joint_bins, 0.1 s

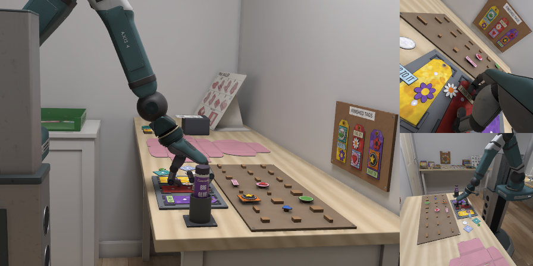R joints 95 29 128 -11 0, 30 -466 0, 0 7 -100, -9 -99 -7, 25, tips 17 19 106, 17 74 108, 6 44 74. Torso joints 595. Base. Camera -1075 -300 343, 97 -17 -17, -16 -99 4

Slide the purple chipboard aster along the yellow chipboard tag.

129 127 131 127 128 66 128 128 128 128 128 128 128 128 128 128 128 128 128
